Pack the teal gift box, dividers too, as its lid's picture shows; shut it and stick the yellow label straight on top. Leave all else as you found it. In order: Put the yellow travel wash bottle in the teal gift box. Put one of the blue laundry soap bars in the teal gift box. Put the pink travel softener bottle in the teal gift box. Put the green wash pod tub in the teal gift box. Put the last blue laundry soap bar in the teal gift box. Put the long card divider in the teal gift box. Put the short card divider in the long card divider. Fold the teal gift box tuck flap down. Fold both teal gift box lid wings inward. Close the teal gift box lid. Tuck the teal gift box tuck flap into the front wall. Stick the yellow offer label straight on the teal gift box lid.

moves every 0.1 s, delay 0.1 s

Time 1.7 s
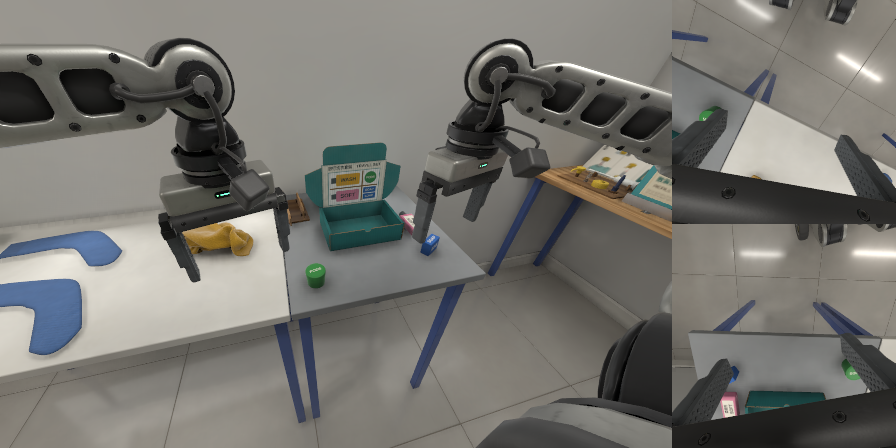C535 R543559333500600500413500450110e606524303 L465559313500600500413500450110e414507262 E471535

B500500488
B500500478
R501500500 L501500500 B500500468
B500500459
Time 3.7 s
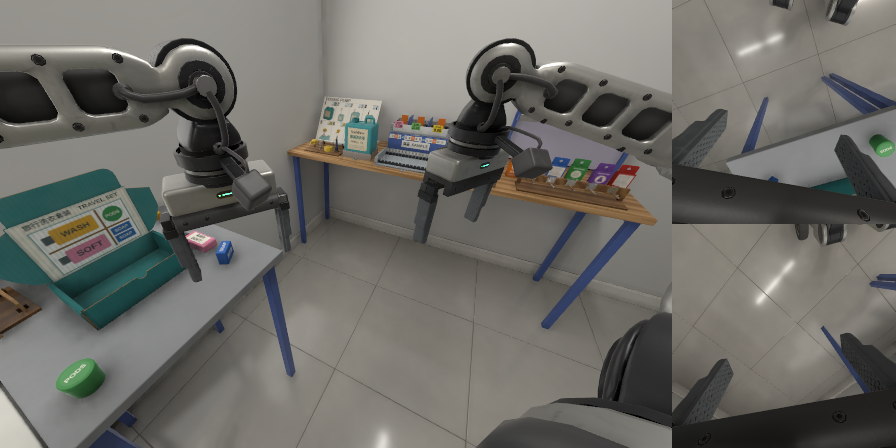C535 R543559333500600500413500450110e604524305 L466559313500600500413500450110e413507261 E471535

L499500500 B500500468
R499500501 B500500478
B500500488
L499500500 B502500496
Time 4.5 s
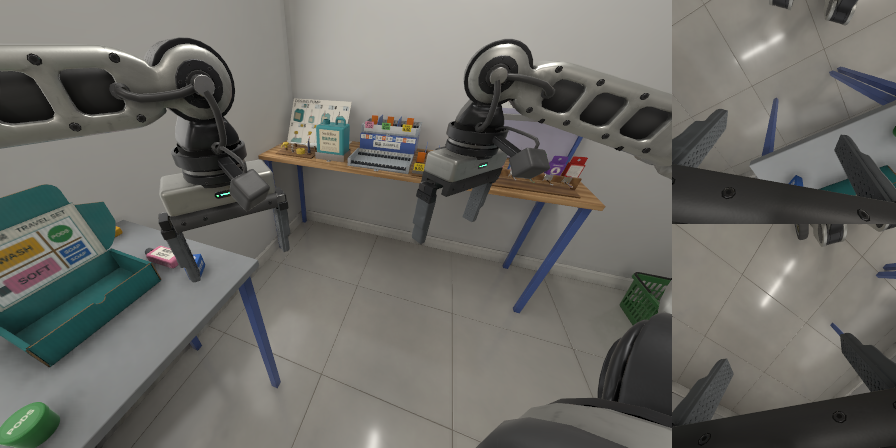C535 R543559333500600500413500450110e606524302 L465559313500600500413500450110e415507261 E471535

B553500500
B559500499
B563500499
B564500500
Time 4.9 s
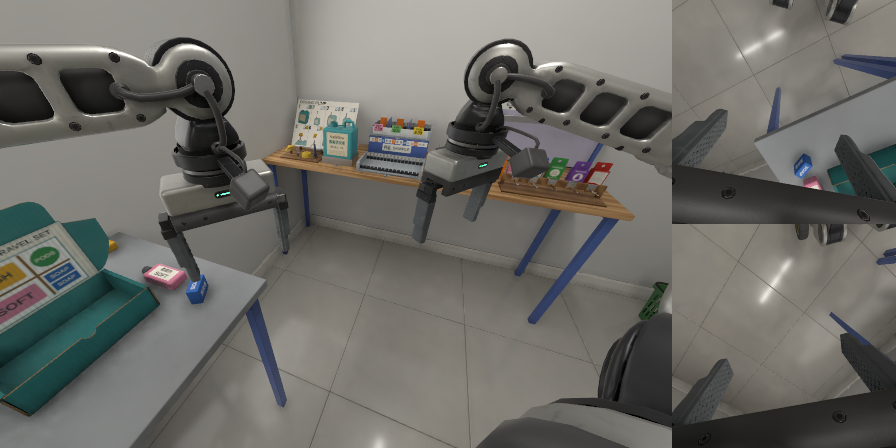C535 R543559333500600500413500450110e606524303 L465559313500600500413500450110e414507262 E471535

B563500500
B559500500
B553500500
B545500500
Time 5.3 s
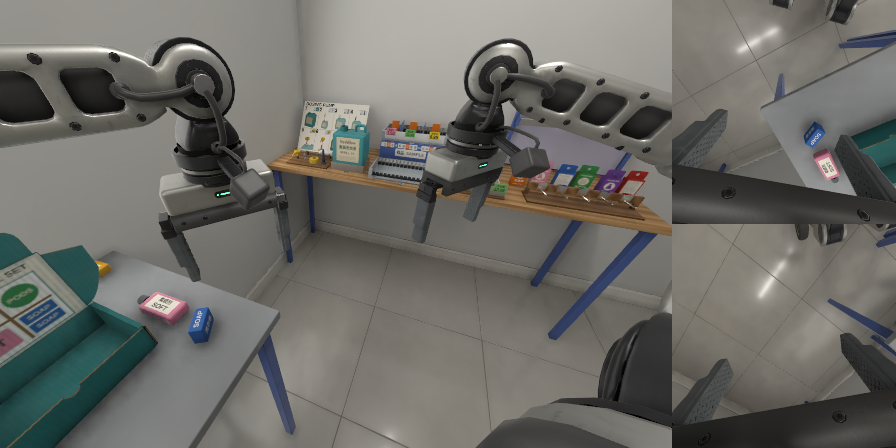C535 R543559333500600500413500450110e607524300 L466559313500600500413500450110e416507260 E471535

B536500500
B524500500
B512500500
hold
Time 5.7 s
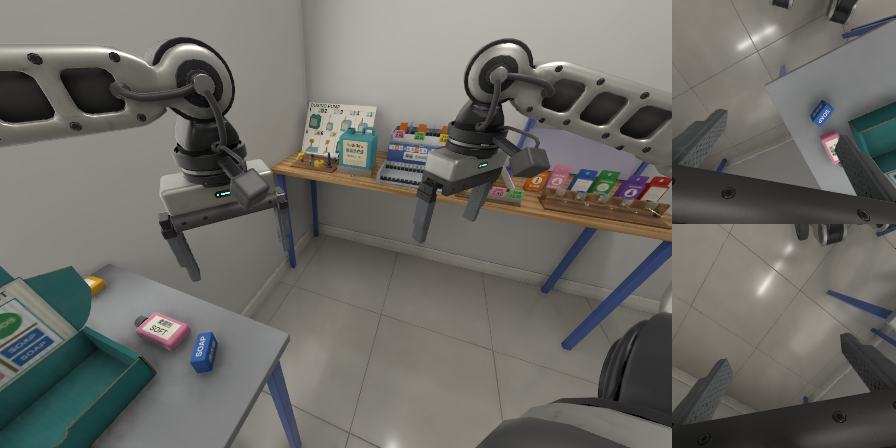C535 R543559333500600500413500450110e606524302 L466559313500600500413500450110e414507262 E471535

hold
B501500500
B504500500
B505500500
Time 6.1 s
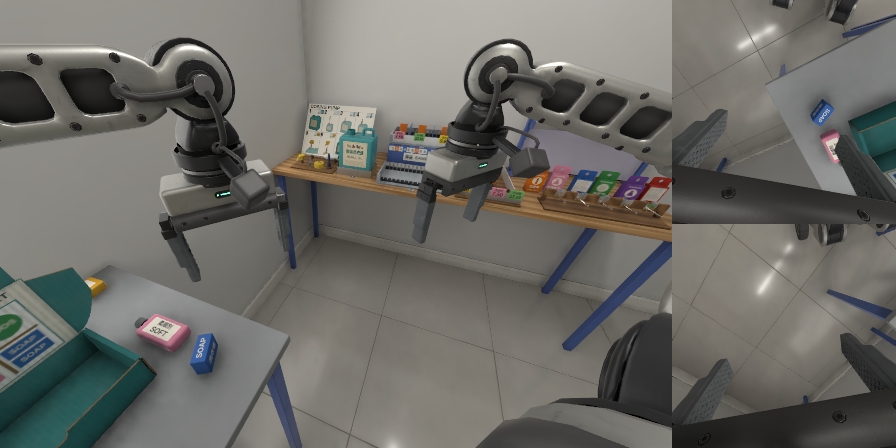C535 R543559333500600500413500450110e606524303 L466559313500600500413500450110e414507262 E471535

B505500500
B506500500
B507500500
B507500500
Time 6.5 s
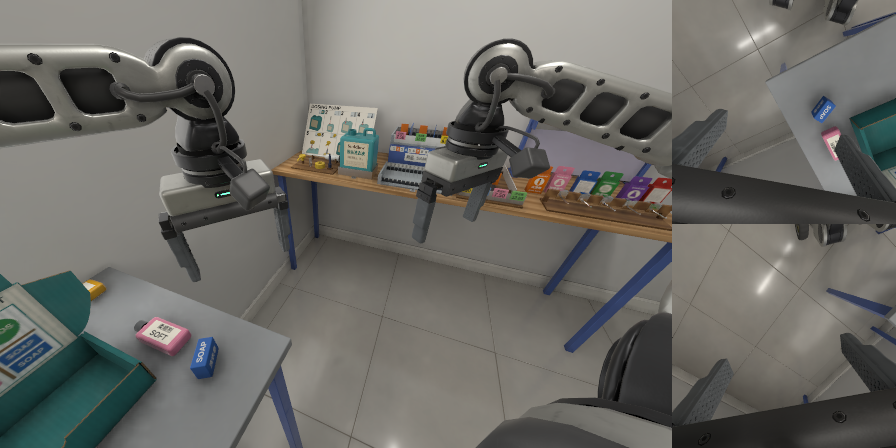C535 R543559333500600500413500450110e606524303 L466559313500600500413500450110e414507262 E471535

B507500500
B508500500
B509500500
B510500500
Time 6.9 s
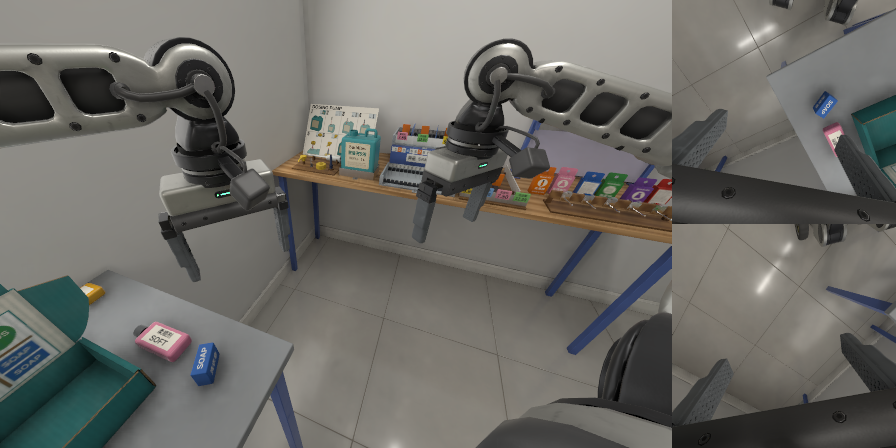C535 R543559333500600500413500450110e606524303 L465559313500600500413500450110e414507262 E471535

B510500500
B510500500
B510500500
B510500500
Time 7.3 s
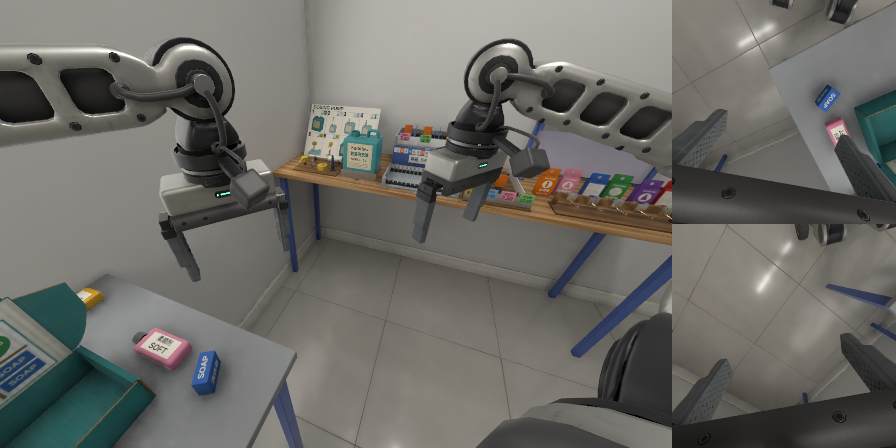C535 R543559333500600500413500450110e606524302 L466559313500600500413500450110e414507262 E471535

B511500500
B511500500
B511500500
B510500500
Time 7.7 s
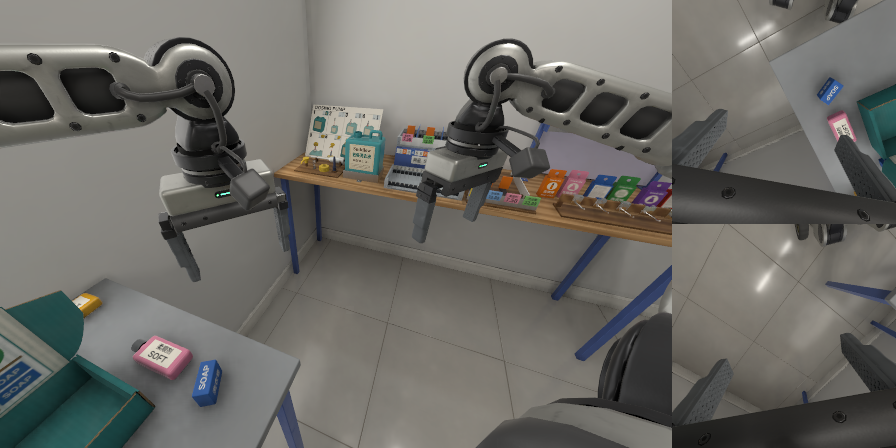C535 R543559333500600500413500450110e606524302 L466559313500600500413500450110e414507262 E471535

B510500499
B510500499
B510500500
B509500501
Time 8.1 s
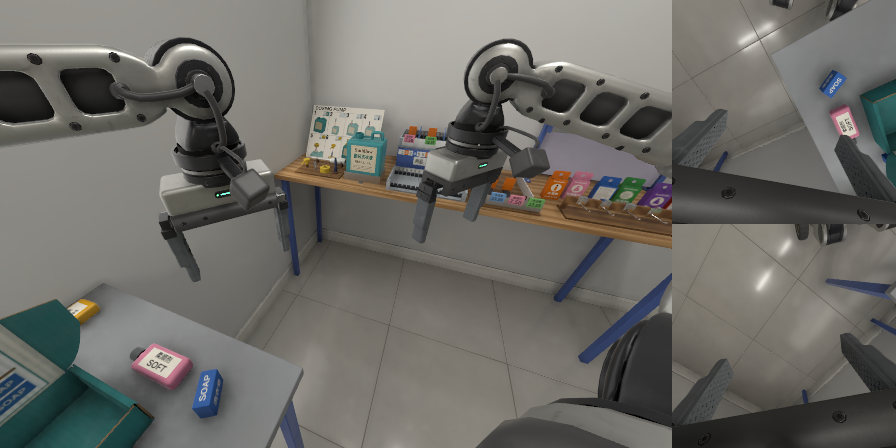C535 R543559333500600500413500450110e606524303 L466559313500600500413500450110e414507262 E471535

B509500500
B508500500
B507500500
B506500500
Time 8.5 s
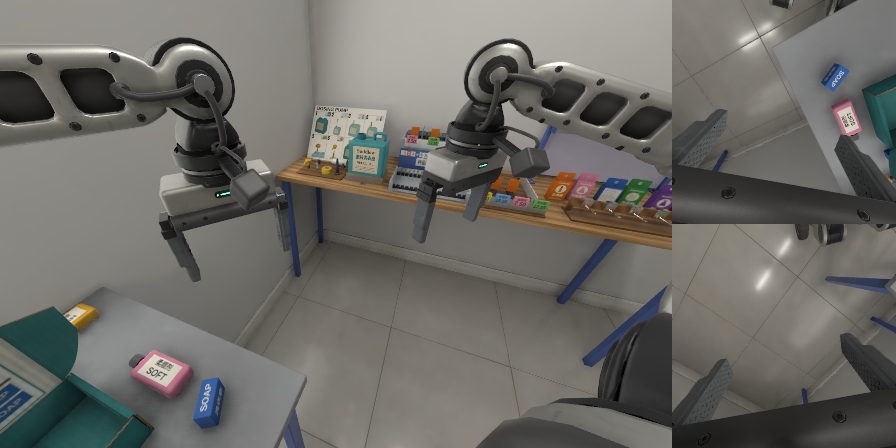C535 R543559333500600500413500450110e606524302 L466559313500600500413500450110e414507262 E471535

B506500500
B505500500
B504500500
B503500500
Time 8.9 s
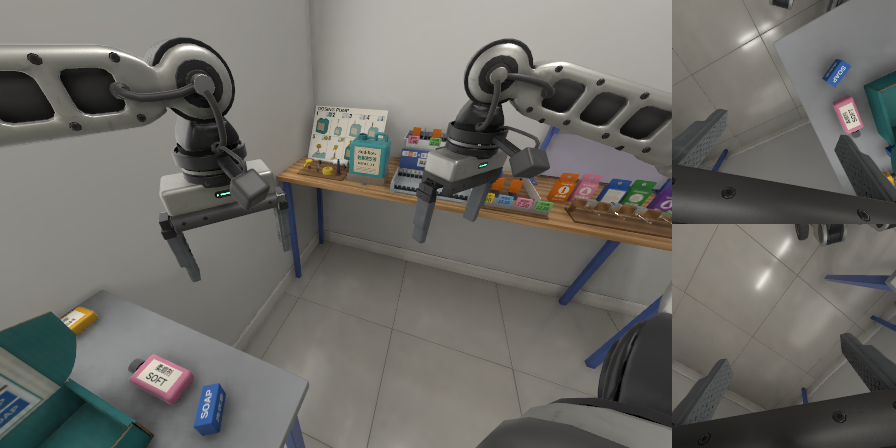C535 R543559333500600500413500450110e606524303 L466559313500600500413500450110e414507262 E471535

B503500500
hold
hold
hold
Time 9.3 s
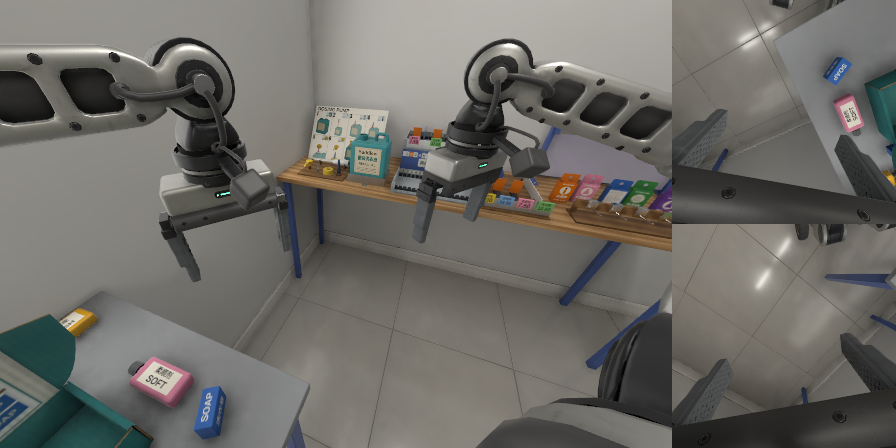C535 R543559333500600500413500450110e606524303 L466559313500600500413500450110e414507262 E471535

hold
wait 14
E501502
E507517
E517540
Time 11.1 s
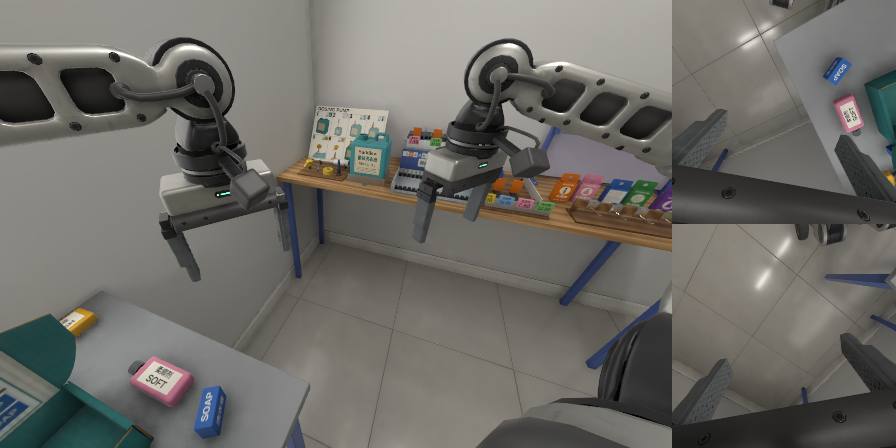C535 R543559333500600500413500450110e606524303 L466559313500600500413500450110e414507263 E471535

E525559
E524558
E516539
hold
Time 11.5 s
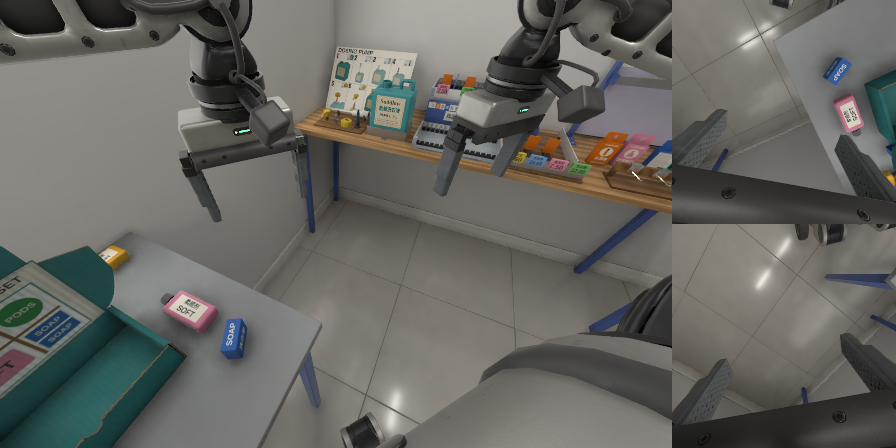C546 R552555331500600500410500457110e611520296 L473555318500600500410500457110e417503272 E476547

hold
hold
hold
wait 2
B500500502
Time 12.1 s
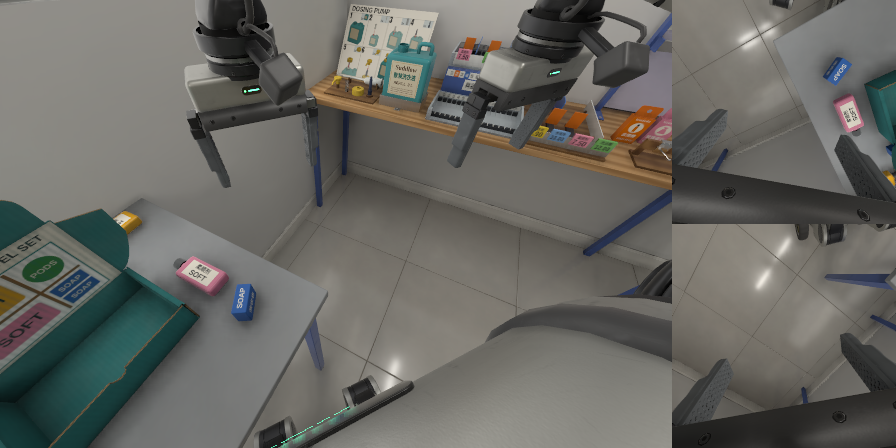C550 R554554331500600500408500460110e613518294 L475554319500600500409500460110e418502275 E477550

B499500509
B498500521
R499500500 B497500535
L499500500 B496500547
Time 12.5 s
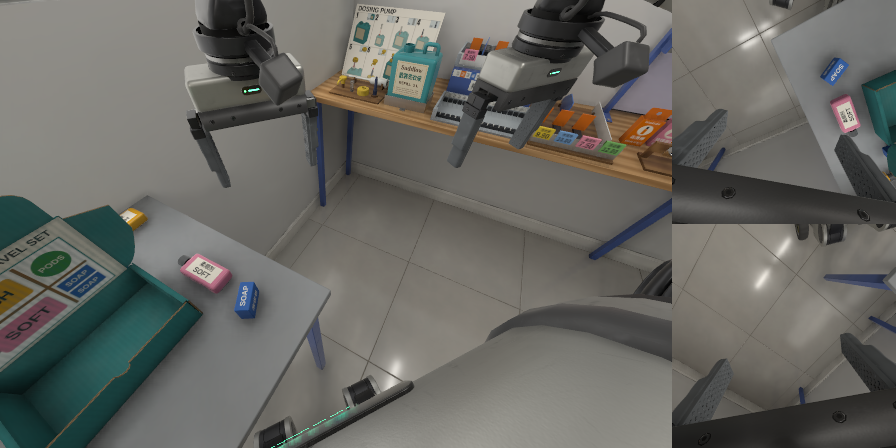C550 R554554331500600500408500460110e613518294 L475554319500600500409500460110e418502275 E477550

B495500558
L499500499 B494500566
R499500500 B494499571
B494499573
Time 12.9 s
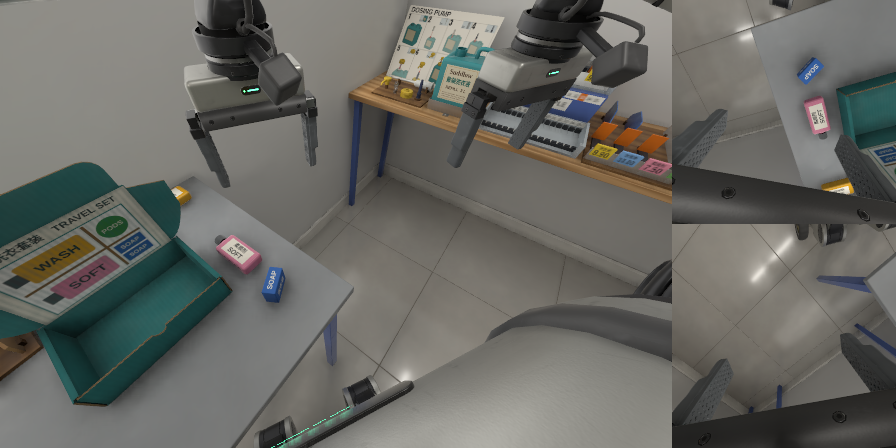C550 R554554331500600500408500460110e613518294 L475554319500600500409500460110e418502274 E477550

B493499574
L500500500 B493500572
B494500567
B495500559
